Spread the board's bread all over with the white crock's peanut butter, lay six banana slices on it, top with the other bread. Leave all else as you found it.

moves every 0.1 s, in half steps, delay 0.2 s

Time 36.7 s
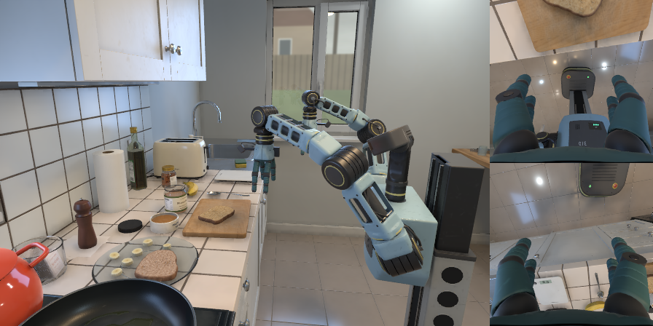C516 R568579583500600499473499404112t519434631i519566631m481566631r481434631e636559582 L515588495500600500527500596112t519566631i519434631m481434631r481566631e565561445

R502498496 L502500496
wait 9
R501496498 L501496498
R501490498e497492501 L501490498e499492502
R501480498e497482501 L501480498e499482502
R501470498e500470500 L503470499e500470500
R504458497e500458500 L504458497e498460499
R504448497e498450499 L504448497e499452502
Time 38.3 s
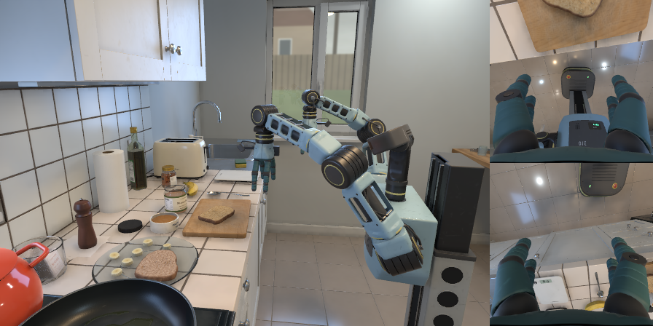C516 R568577583500600499473499404112t519434631i519566631m481566631r481434631e635558582 L515587495500600500527500596112t519566631i519434631m481434631r481566631e565560445

R502438496e495444497 L502438496e497448505
R502432496e493440496 L501432498e497448510
R501432498e493440496 L501432498e495448509
R501436498e495442497 L501438498e497446505
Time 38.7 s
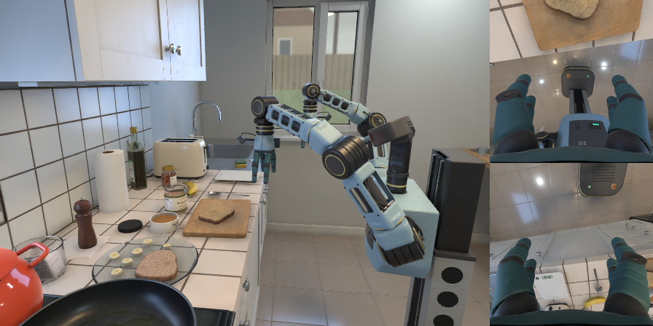C516 R568570583500600499473499404112t519434631i519566631m481566631r481434631e636551582 L515579495500600500527500596112t519566631i519434631m481434631r481566631e565553445

R501440498e496442498 L502442496e499446502
R502444496e500444500 L502446496e500444500
R502444496e500444500 L502444496e498444499
R504442497e499444502 L502442496e497444501
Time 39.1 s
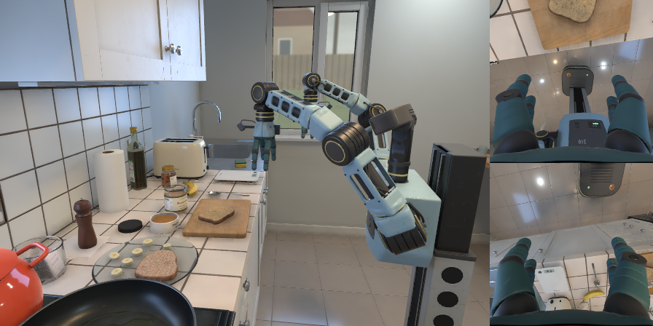C516 R568560583500600499473499404112t519434631i519566631m481566631r481434631e635542581 L515569495500600500527500596112t519566631i519434631m481434631r481566631e565544446

R503444499e499444502 L501442498e497444501
R501442498e497442501 L501442498e499444502
R502440496e498442499 L503440499e499444502
R502442496e498442499 L504442497e499444502
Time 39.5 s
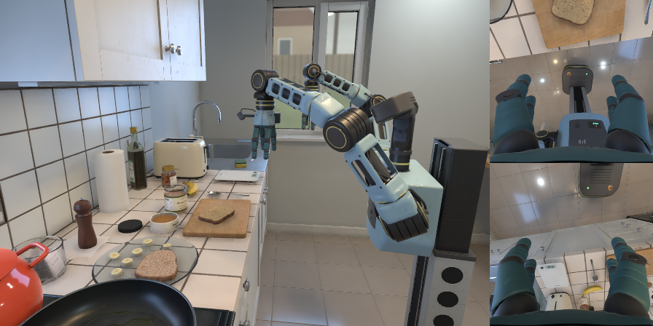C516 R568551583500600499473499404112t519434631i519566631m481566631r481434631e635533581 L515560495500600500527500596112t519566631i519434631m481434631r481566631e565535446

R502444496e498444499 L502444496e498444499
R502442496e498444499 L502444496e498444499
R502440496e497442501 L502442496e499444502
R502440496e497442501 L502440496e498444504
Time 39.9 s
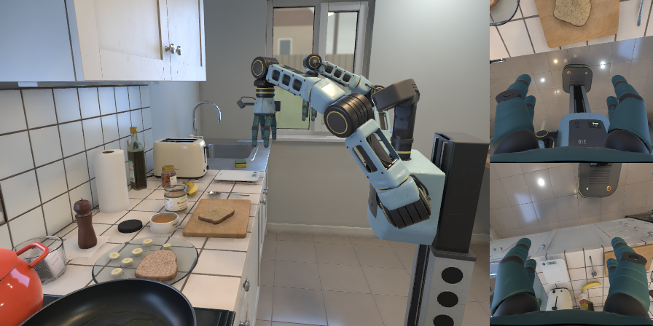C516 R568541583500600499473499404112t519434631i519566631m481566631r481434631e635523581 L515550495500600500527500596112t519566631i519434631m481434631r481566631e565526446

R501440498e498442499 L502440496e498444504
R503442499e498442499 L502442496e499444502
R504442497e498442499 L502444496e497444501
R502444496e499444502 L504446497e498444499
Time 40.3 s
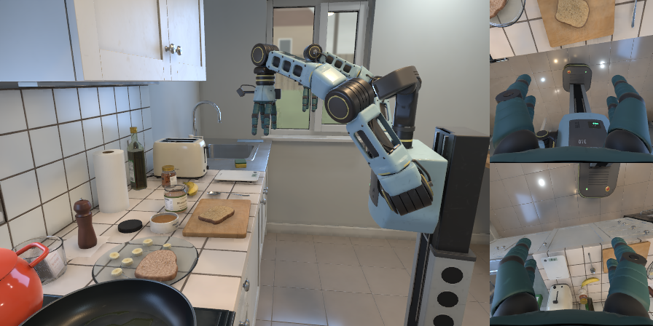C516 R568532583500600499473499404112t519434631i519566631m481566631r481434631e635514581 L515541495500600500527500596112t519566631i519434631m481434631r481566631e565517446

R502444496e499444502 L504444497e497444501
R502442496e497444501 L501442498e499444502
R502440496e498442499 L501440498e498444504
R502440496e498442499 L502440496e498444504
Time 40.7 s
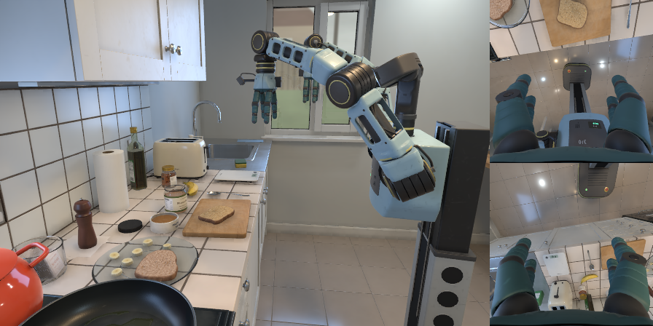C516 R568523583500600499473499404112t519434631i519566631m481566631r481434631e635505581 L515532495500600500527500596112t519566631i519434631m481434631r481566631e565507446

R502444496e498444499 L502444496e498444499
R502450496e501446503 L502452496e500444496
R502460496e503452506 L502462496e499448493
R503472499e502466505 L504472497e500462496
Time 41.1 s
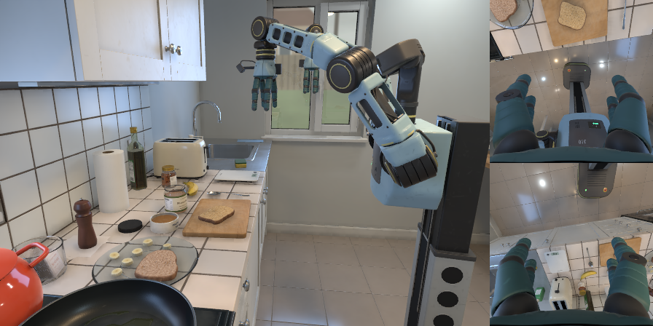C516 R568514583500600499473499404112t519434631i519566631m481566631r481434631e635496581 L515523495500600500527500596112t519566631i519434631m481434631r481566631e565498446

hold
hold
R502496496
hold
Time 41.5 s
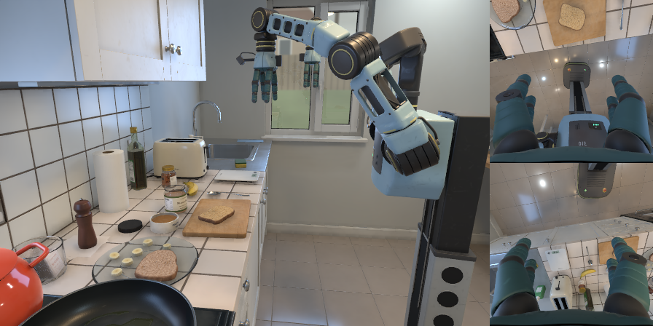C516 R568509584500600499473499404112t519434631i519566631m481566631r481434631e636489582 L515518496500600500527500596112t519566631i519434631m481434631r481566631e565491445

L502498496
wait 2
B502500503
B510502510
B520504521
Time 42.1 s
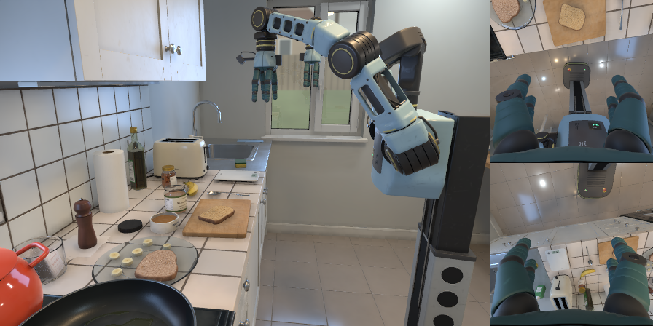C516 R568509583500600499473499404112t519434631i519566631m481566631r481434631e636489582 L515518496500600500527500596112t519566631i519434631m481434631r481566631e565491445

B531506532
B540508542
B547509549
B551511554
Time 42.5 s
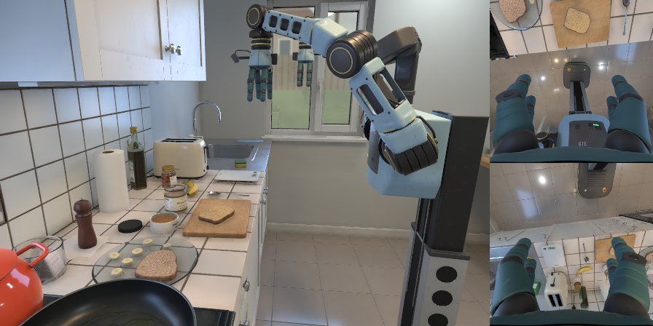C516 R557508580500600499478499402112t519434631i519566631m481566631r481434631e623489582 L509517490500600500522500598112t519566631i519434631m481434631r481566631e560491442

B553511556
B553511556
B550511553
B545510547
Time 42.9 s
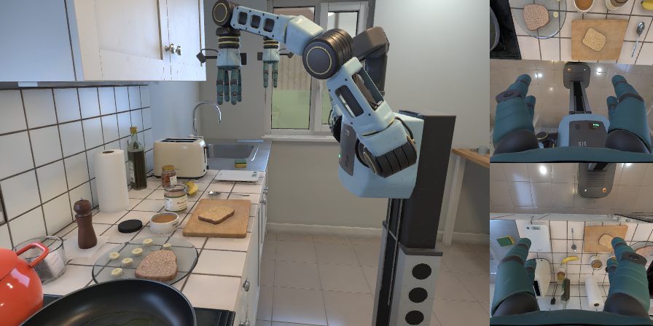C516 R520509568501600499493499400112t519434631i519566631m481566631r481434631e587489580 L486518471500600500507500600112t519566631i519434631m481434631r481566631e546491432

B538508540
B529505531
B518503520
hold
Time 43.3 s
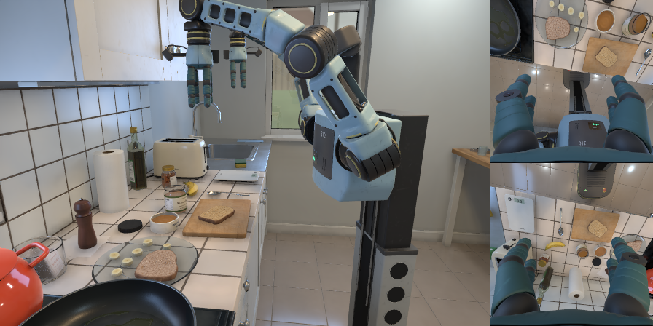C516 R489509552501600500507500400112t519434631i519566631m481566631r481434631e555489574 L469518451501600500492500600112t519566631i519434631m481434631r481566631e535491421

hold
hold
hold
hold
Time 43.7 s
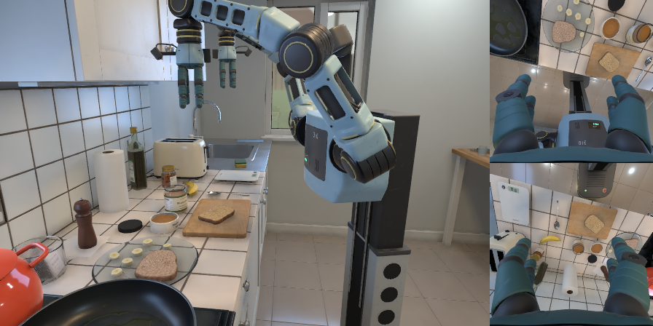C516 R483508547501600500511500401112t519434631i519566631m481566631r481434631e548489572 L467518446500600500489500599112t519566631i519434631m481434631r481566631e533490418

hold
hold
hold
hold
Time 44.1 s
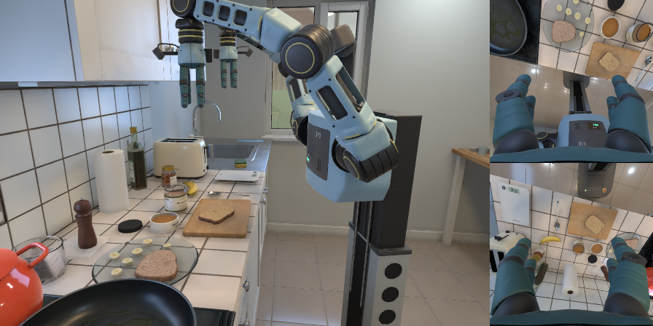C516 R483509548501600499511499401112t519434631i519566631m481566631r481434631e547489571 L467518446500600500489500599112t519566631i519434631m481434631r481566631e532491418

hold
hold
hold
R503538506500502504500t500506500i500494500m500494500r500506500e503524538
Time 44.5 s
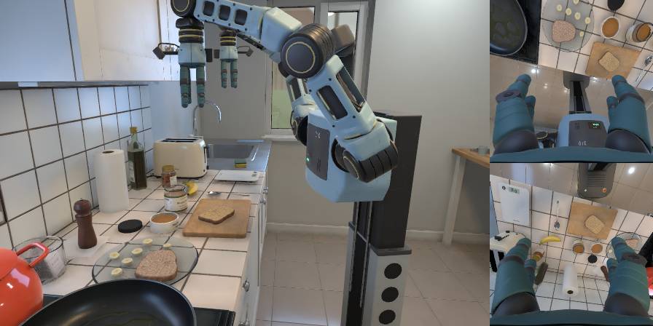C516 R484508548500600499511499401112t519434631i519566631m481566631r481434631e547489572 L467517446500600500489500599112t519566631i519434631m481434631r481566631e533491418

R508578515501506507500t500512500i500488500m500488500r500512500e514542567
R512614524500506509500t500512500
R512628529500506509500t500511500i500489500m500489500r500511500
R512634529498504508500t500511500i500489500m500489500r500511500e531558569
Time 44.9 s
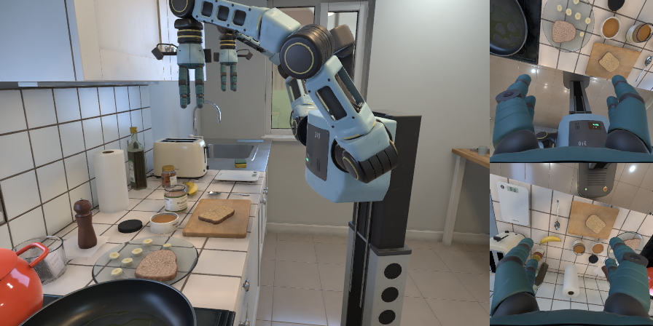C516 R483513548499600500510500400105t519440632i519561632m481561632r481439632e548492576 L467518446500600500489500599112t519566631i519434631m481434631r481566631e532491418

R511636526499504506500t500511495i500489498m500489498r500511498e527564564
R511638526499504506500t500511490i500489493m500489493r500511493
R511638526500504504500t500516482i500488486m500488486r500512486
R511638526500504504500t500514485i500484483m500484483r500516483
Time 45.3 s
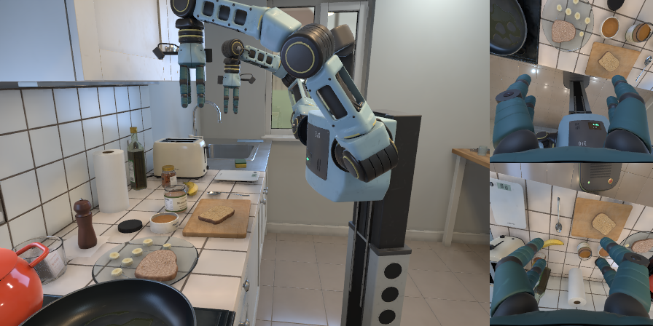C516 R485535554494600499506500400076t519455631i519547631m481547631r481453631e553502588 L467517447500600500489500599112t519566631i519434631m481434631r481566631e532491418

R511638526500502504500t500511488i500487485m500487485r500513485
R511636526500502504500t500509493i500490489m500490489r500510489
R511636526500502504500t500508496i500492493m500492493r500508493
R512636524t500503499i500492497m500492497r500508497
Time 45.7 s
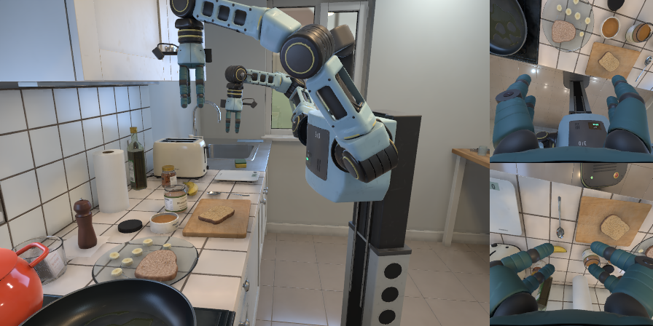C516 R486557559492600499504499400042t519472613i519530616m481530616r481470616e556515598 L467518446500600500489500599112t519566631i519434631m481434631r481566631e532491418

R512638524503502504500t500501500i500499500m500499500r500501500
R513638527503502504500t500507497i500493496m500493496r500507496
R512636529t500503499i500497499m500497499r500503499
R512636529501502503500t500504497i500491495m500491495r500509495
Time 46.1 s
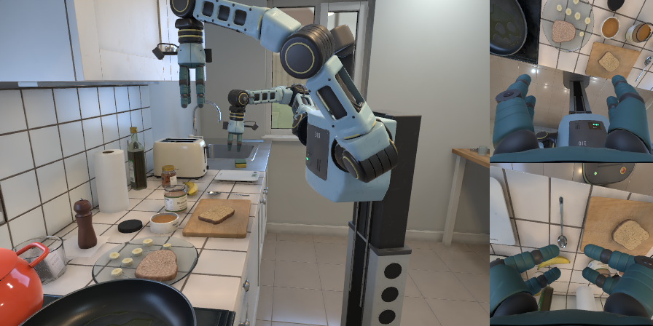C516 R487580563490599499503499400028t519478609i519522610m481522610r481478610e559522601 L467518446500600500489500599112t519566631i519434631m481434631r481566631e532491418

R511636531501502503500t500499502i500500501m500500501r500500501
R512630529500504504500i500501501m500501501r500499501
R511618526
R508582518
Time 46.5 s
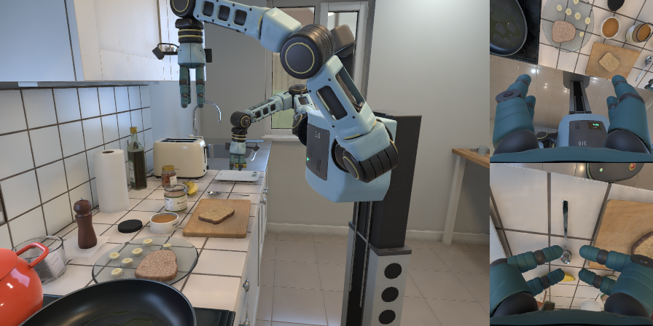C516 R488602568488599499502500400018t519482607i519517607m481517607r481483607e559523602 L467518446500600500489500599112t519566631i519434631m481434631r481566631e532491418

R506544510
R504516505
hold
hold
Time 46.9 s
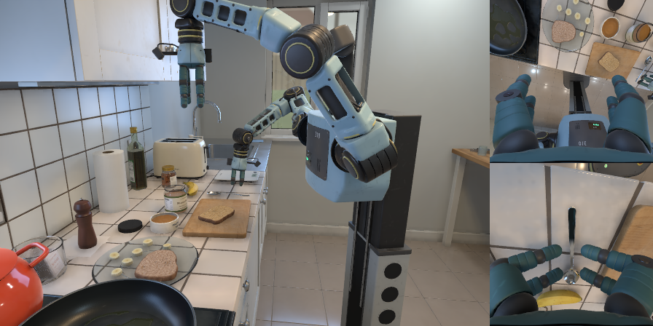C516 R489618571487599499501499400022t519481609i519519609m481519609r481481609e556526603 L467518446500600500489500599112t519566631i519434631m481434631r481566631e532491418

hold
hold
hold
R504496497
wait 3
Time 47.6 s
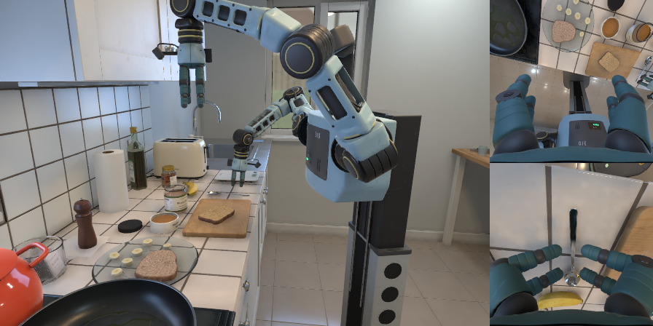C516 R489618571487599500501500400022t519481609i519519609m481519609r481481609e556526603 L467518446500600500489500599112t519566631i519434631m481434631r481566631e532491418

hold
R497518496
R496536495
R492552494500502500500
R494554494
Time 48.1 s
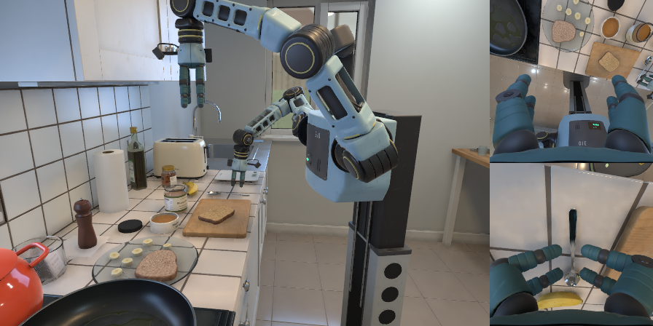C516 R489619571487599500501500400022t519481609i519519609m481519609r481481609e556526603 L467518446500600500489500599112t519566631i519434631m481434631r481566631e532491418

R496546495
R499534497
R502520496
hold
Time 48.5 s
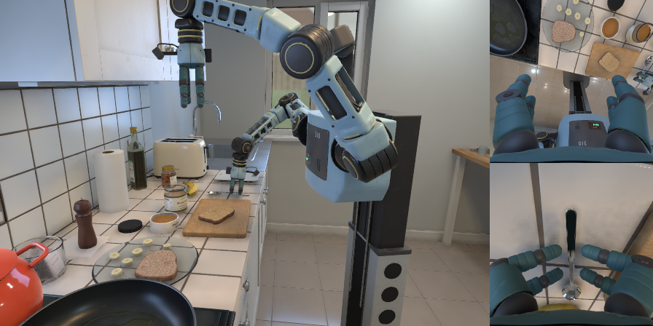C516 R488628571487599500500500400022t519481609i519519609m481519609r481481609e551532604 L467518446500600500489500599112t519566631i519434631m481434631r481566631e532491418

hold
hold
R501502498t500499500
R501504498
Rt500499500
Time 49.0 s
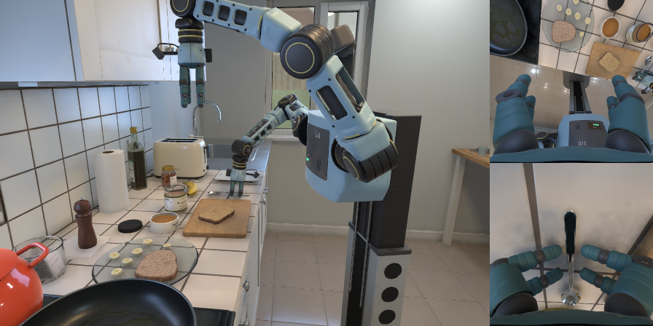C516 R488630571487599500500500400022t519481609i519519609m481519609r481481609e550534605 L467518446500600500489500599112t519566631i519434631m481434631r481566631e532491418

R501504498
Ri500500501
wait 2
Rt500504501i500496501m500496501r500504501
hold
Rt500504501i500496501m500495500r500505500
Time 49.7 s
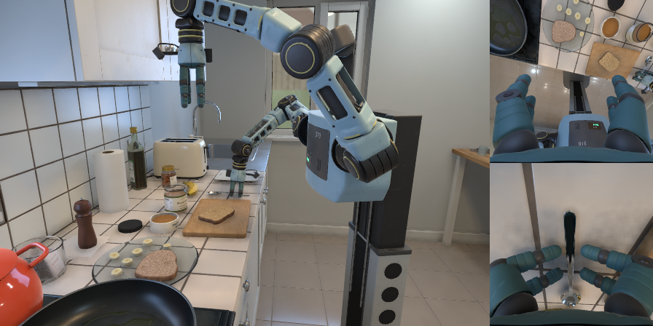C516 R488630570487599500500500400022t519481608i519519608m481519609r481481609e550535605 L467518446500600500489500599112t519566631i519434631m481434631r481566631e532491418

Rt500504501i500496501m500495500r500505500
Rt500504501i500496501m500495500r500505500
Rt500504501i500496501m500495500r500505500
Rt500504501i500496501m500495500r500505500
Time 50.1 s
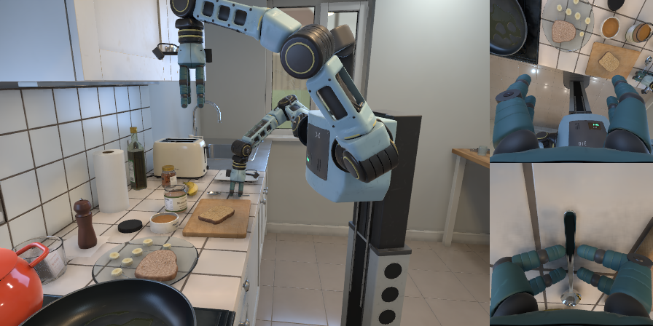C516 R488630570487599500500500400012t519486608i519514608m481514609r481486609e550535605 L467518446500600500489500599112t519566631i519434631m481434631r481566631e532491418

R503502499t500499501i500501501m500495500r500505500
Rt500500499i500499500m500498499r500502499
Rt500501499i500497498m500496497r500504497
Rt500502499
Rm500497497
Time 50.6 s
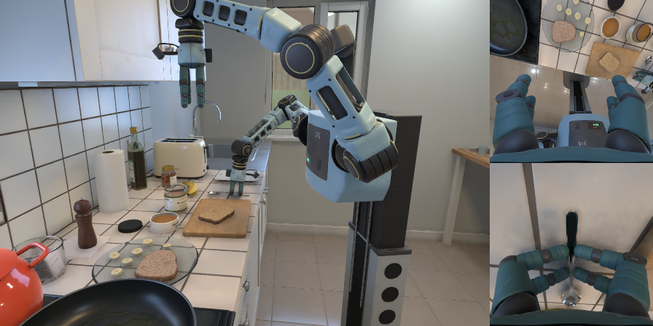C516 R488630570487599500500500400006t519489608i519511608m481510610r481490610e550535605 L467518446500600500489500599112t519566631i519434631m481434631r481566631e532491418

Rr500503497
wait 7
R503498499
R503492499
R503484499
R503480499
R501472498t500501500i500498499m500497499r500503499
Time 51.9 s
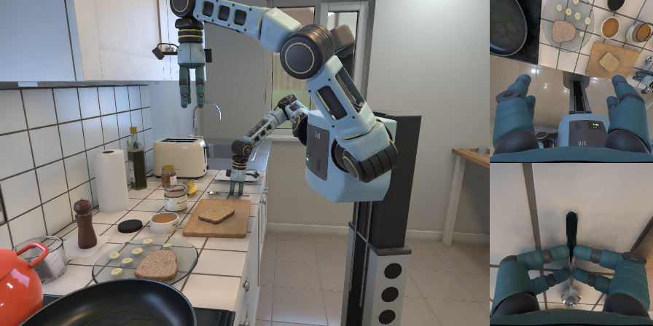C516 R488630571487599500500500400003t519491608i519510607m481509608r481491608e550535605 L467518446500600500489500599112t519566631i519434631m481434631r481566631e532491418

R502460496i500498499
R502458496t500502499i500497499m500497499r500503499
R503470499t500503501i500498502m500497502r500503502
Rt500503502i500498503
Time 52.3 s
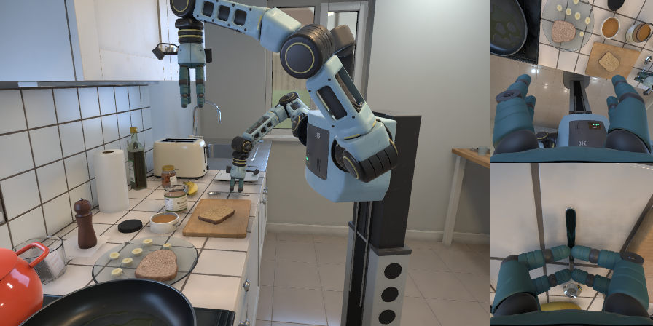C516 R488625571487599500500500400000t519492608i519508607m481507607r481493607e552532604 L467518446500600500489500599112t519566631i519434631m481434631r481566631e532491418

Ri500499502m500499501r500501501
Rt500502498i500496498m500496497r500504497
Rt500503497i500495497m500495496r500505496
Rt500502498i500497498m500496498r500504498
hold
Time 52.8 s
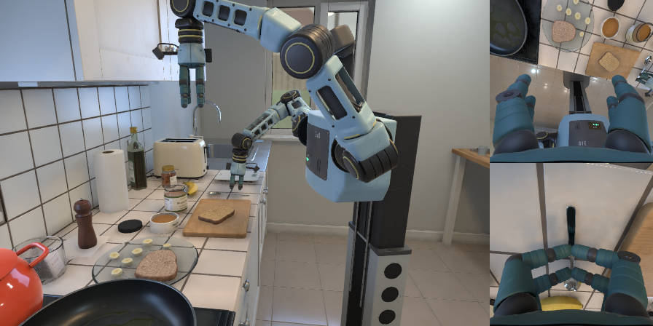C516 R488622571487599500500500400000t519494609i519506609m481506609r481494609e553530604 L467518446500600500489500599112t519566631i519434631m481434631r481566631e532491418

Rt500501500i500498499m500497499r500503499
Rt500497500i500502500m500501499r500499499
Rt500491500i500509500m500509499r500491499
Rt500488499i500513500m500513499r500487499
Rt500490500m500512500r500488500
Rr500493500
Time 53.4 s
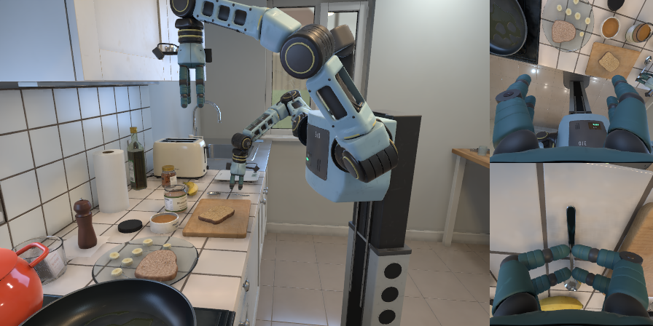C516 R488622571487599500500500400006t519488609i519510609m481510609r481490609e553530604 L467518446500600500489500599112t519566631i519434631m481434631r481566631e532491418

Rm500503500
Ri500501500
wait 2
R503502499
R504518497
R502534496
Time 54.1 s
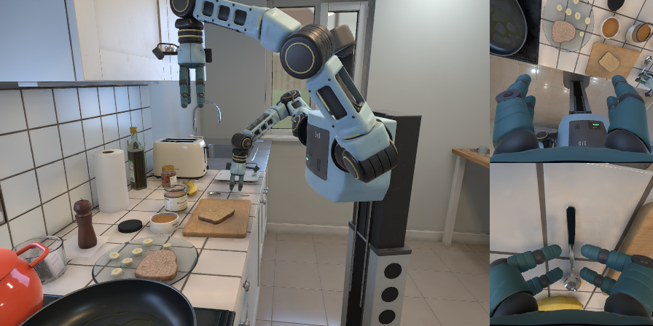C516 R488622571487599500500500400022t519481609i519519609m481519609r481481609e553530604 L467518446500600500489500599112t519566631i519434631m481434631r481566631e532491418

R502542496500498500500
R501538498
R503526499
hold
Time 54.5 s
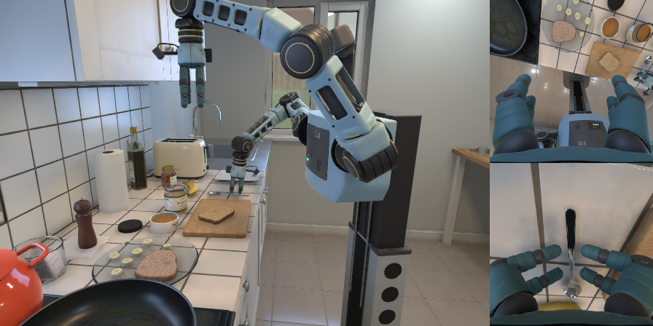C516 R488627570487599500500500400022t519481609i519519609m481519609r481481609e551532604 L467518446500600500489500599112t519566631i519434631m481434631r481566631e532491418

R504502497502500501500
hold
hold
hold
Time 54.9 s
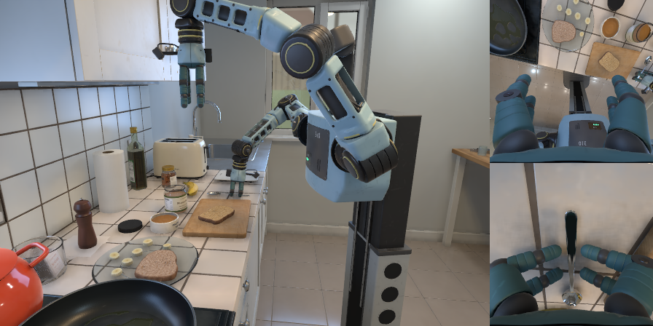C516 R488630570487599500501500400022t519481609i519519609m481519609r481481609e550534605 L467518446500600500489500599112t519566631i519434631m481434631r481566631e533491418

Rt500504501i500496501m500495500r500505500
hold
Rt500505500i500496500m500495500r500505500
Rt500505500i500495500m500495500r500505500
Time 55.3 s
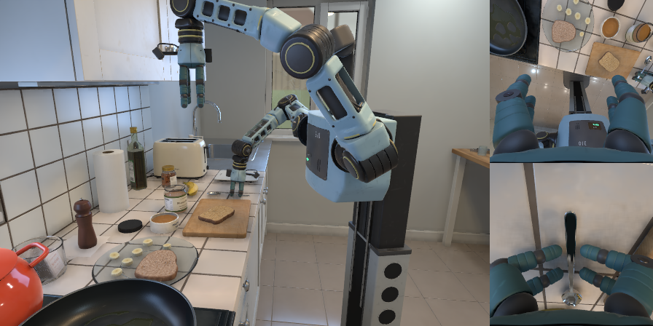C516 R488630570487599500501500400018t519483609i519517609m481517609r481482609e550534605 L467518446500600500489500599112t519566631i519434631m481434631r481566631e532491418

Rt500505500i500495500m500495500r500505500
Rt500505500m500495500r500505500
Rt500504501i500496501m500495500r500505500
R501500498t500499501i500501501m500497500r500505500
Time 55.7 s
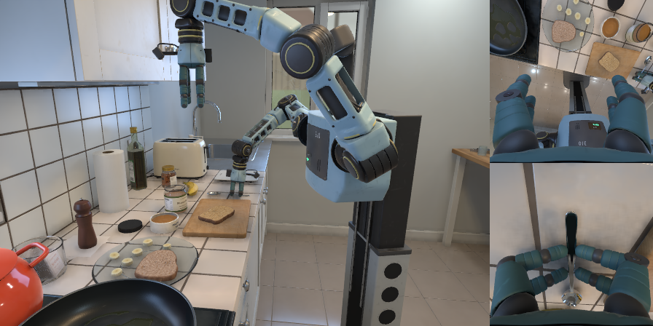C516 R488630570487599500501500400007t519489608i519512608m481512609r481488609e550535605 L467518446500600500489500599112t519566631i519434631m481434631r481566631e532491418

Rt500500499i500499499m500498498r500501498
Rt500502498i500496497m500496496r500503497
hold
Ri500497498m500497498
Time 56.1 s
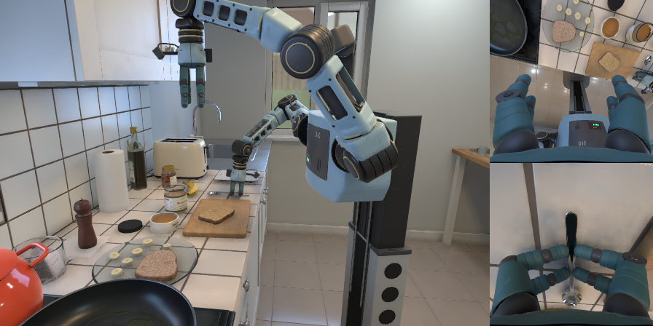C516 R488630570487599500501500400005t519490609i519511609m481510609r481490609e550535605 L467518446500600500489500599112t519566631i519434631m481434631r481566631e532491418

Ri500498499
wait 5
R502494501
R500486500
R501480498
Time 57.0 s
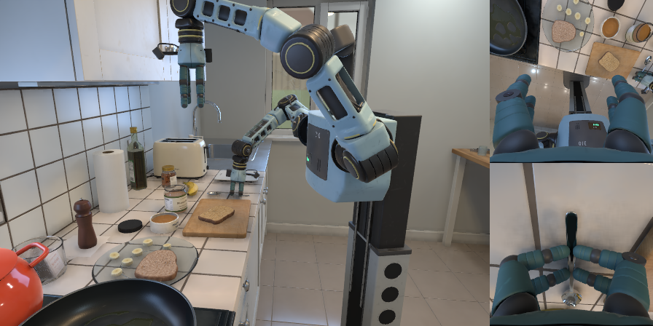C516 R488630570487599500501500400003t519491608i519510607m481509608r481491608e550535605 L467518446500600500489500599112t519566631i519434631m481434631r481566631e532491418

R501474498i500498499m500497498
R504466497r500502499
R503460499t500502499i500497499m500497498r500503499
R503466499i500496498m500496498r500503498
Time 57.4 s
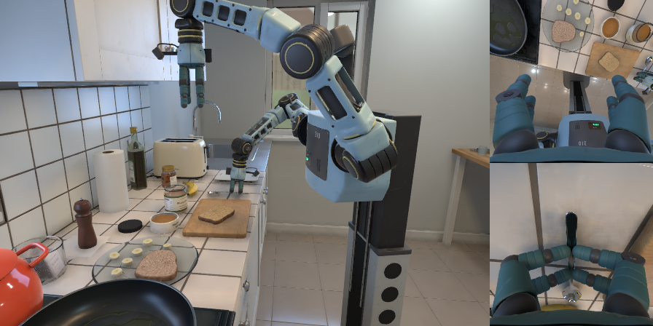C516 R488627570487599500501500400001t519491608i519509607m481508608r481492607e551533604 L467518446500600500489500599112t519566631i519434631m481434631r481566631e532491418

Rt500503499r500504498
Rt500503498i500495497m500495497r500505497
hold
hold
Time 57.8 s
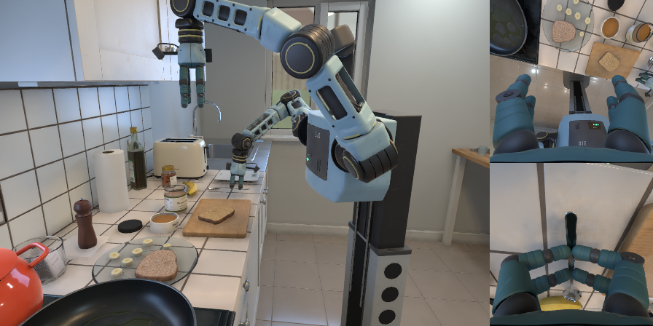C516 R488622571487599500501500400001t519492608i519509608m481508608r481492608e553530604 L467517446500600500489500599112t519566631i519434631m481434631r481566631e532491418

R504486463501490494500
R503474427500478487500
R499464391502472483500
R493464376502472483500
R485464372503476486500
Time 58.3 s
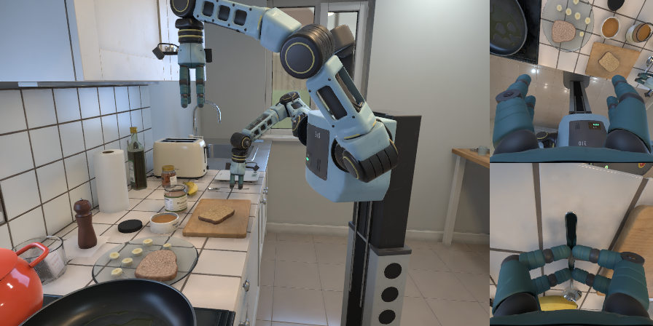C516 R488621566490599500505500400001t519492608i519509608m481508608r481492608e551533604 L467517446500600500489500599112t519566631i519434631m481434631r481566631e532491418

R477466370502478488500e391700444
R469466368501480489500e379672417
R462466367503480490500e366618399
R452466368503480490500e363560395
